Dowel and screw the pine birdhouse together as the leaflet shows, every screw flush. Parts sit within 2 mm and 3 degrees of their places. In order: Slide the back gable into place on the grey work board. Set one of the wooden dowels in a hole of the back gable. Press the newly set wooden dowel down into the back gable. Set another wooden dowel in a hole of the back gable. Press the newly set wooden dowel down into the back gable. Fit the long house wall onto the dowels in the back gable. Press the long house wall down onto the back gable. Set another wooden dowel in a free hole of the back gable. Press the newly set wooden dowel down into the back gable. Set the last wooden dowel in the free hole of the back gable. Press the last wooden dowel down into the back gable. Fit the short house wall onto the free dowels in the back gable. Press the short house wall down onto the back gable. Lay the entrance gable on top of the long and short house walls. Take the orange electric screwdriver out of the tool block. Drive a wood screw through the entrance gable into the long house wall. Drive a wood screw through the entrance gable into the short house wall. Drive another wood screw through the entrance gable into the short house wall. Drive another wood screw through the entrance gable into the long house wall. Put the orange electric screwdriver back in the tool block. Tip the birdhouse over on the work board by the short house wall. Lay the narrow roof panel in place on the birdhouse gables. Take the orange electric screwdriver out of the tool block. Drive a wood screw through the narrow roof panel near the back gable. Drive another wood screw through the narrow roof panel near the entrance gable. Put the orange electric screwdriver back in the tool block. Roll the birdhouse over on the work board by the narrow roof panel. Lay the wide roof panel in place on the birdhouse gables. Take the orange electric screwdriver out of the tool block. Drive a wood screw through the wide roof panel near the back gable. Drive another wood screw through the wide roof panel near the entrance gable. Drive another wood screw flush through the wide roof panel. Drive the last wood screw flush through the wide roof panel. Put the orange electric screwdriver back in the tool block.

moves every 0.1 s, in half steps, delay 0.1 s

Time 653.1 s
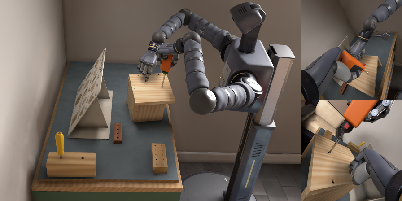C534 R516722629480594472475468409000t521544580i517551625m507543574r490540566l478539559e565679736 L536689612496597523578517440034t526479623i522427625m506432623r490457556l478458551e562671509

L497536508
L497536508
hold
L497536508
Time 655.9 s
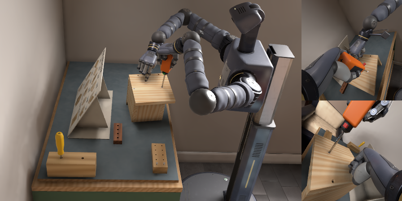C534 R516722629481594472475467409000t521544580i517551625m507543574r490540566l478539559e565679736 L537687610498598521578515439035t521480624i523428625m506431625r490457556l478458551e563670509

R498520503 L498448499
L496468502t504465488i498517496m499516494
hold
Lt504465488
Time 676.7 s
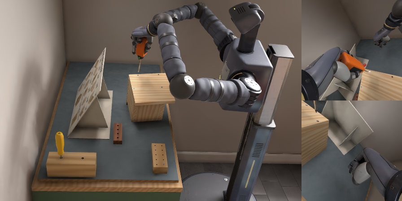C534 R506722687500600500408500461000t521544580i517548624m507543574r490540566l478539559e588673750 L507677626494598520577518438035t521480624i523428626m506430625r490457556l478458551e547670531

Lt503465488
hold
Lt503465488i498519495m500515494
L502500497
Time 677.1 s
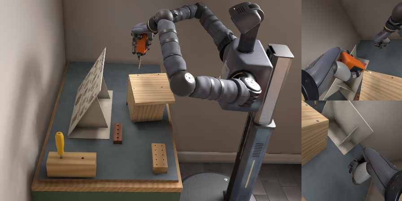C534 R506722687500600500408500461000t521544580i517548624m507543574r490540566l478539559e588673750 L507674626494598520577517438035t525479624i523427626m506432624r490457556l478458551e547668532

L508506479498500499500
L514514456
L522522429497500498500e530518438
L527528408496500499500e542520424
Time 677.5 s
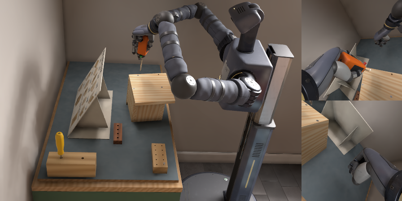C534 R506723687500600500408500461000t521544580i517548624m507543574r490540566l478539559e588673750 L509676622494598519577516438034t528479624i523427626m506433624r490457556l478458551e548670528

L530532401494500498500t500466488
L531534399494500498500
L531534399494502498500
L529536398494502498500
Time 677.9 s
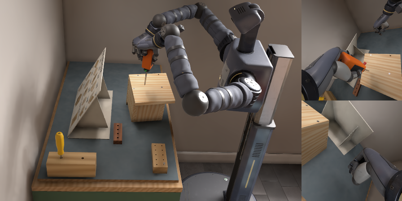C534 R506722686500600500408500461000t521544580i517548624m507543574r490540566l478539559e588673750 L515683600495599515577514438034t529479624i523427626m506433624r490457556l478458551e559677510

L531534396495500496500
L532534397494500495500
L531534399492500497500
L529534398494500498500
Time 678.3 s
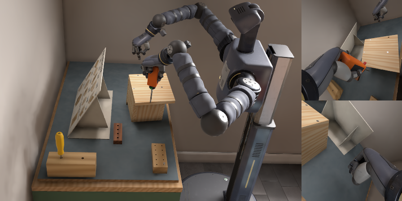C534 R506723686500600500408500461000t521544580i517548624m507543574r490540566l478539559e588673750 L522693574497599510577509437033t530479624i523427626m506433624r490457556l478458551e581686492

L529534398494500498500
L531534399492500497500
L531534399
L529534398495500496500
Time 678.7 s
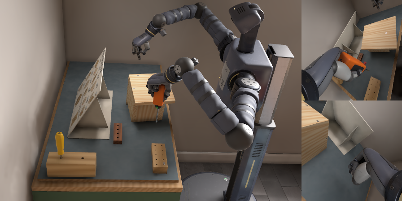C534 R506723687500600500408500461000t521544580i517548624m507543574r490540566l478539559e588673750 L528700554498600506577506437033t530479624i523427626m506433624r490457556l478458551e597690486

L529534398492500497500
L529534402
L527538416495500496500e567506499
L520542435t499466488e549508501
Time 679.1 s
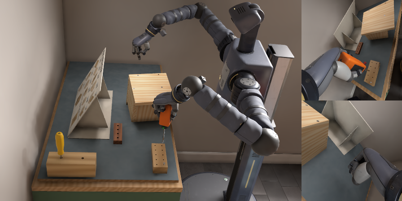C534 R506723687500600500408500461000t521544580i517548624m507543574r490540566l478539559e588674750 L535709529499600502577502437033t530479624i523427626m506433624r490457556l478458551e622691483

L509542464
L503538490497500500500
L502524501
hold
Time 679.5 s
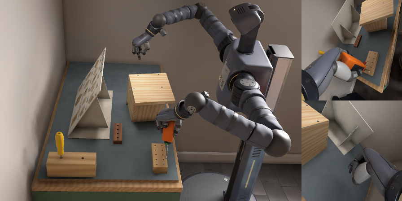C534 R506722686500600500408500461000t521544580i517548624m507543574r490540566l478539559e588674750 L537718522500600501577500436033t531479624i523427626m506433624r490457556l478458551e627692484

hold
hold
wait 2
L500496503
hold
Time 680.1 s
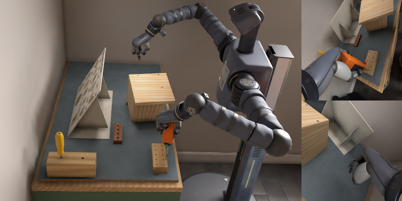C534 R506723687500600500408500461000t521544580i517548624m507543574r490540566l478539559e588674750 L537718522500600500577500437033t531479624i523427626m506433624r490457556l478458551e627692484

hold
hold
L498500499498500503500
L498502499495500504500
L500502500
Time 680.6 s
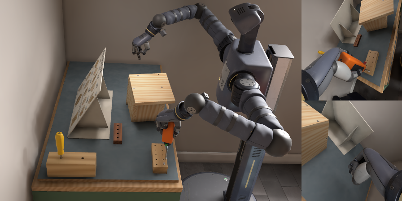C534 R506723686500600500408500461000t521544580i517548624m507543574r490540566l478539559e588674750 L537719522499600499577500437033t531479624i523427626m506433624r490457556l478458551e627692484

L500500500499500502500
hold
hold
hold
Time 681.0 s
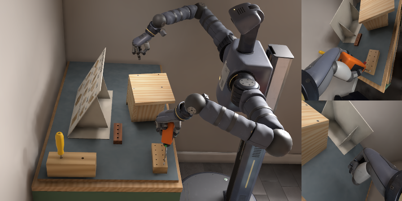C534 R506723686500600500408500461000t521544580i517548624m507543574r490540566l478539559e588674750 L537719522498600498577500437033t531479624i523427626m506433624r490457556l478458551e628692484

L500500500
L500504500
L500506500
L500508500
L500508500
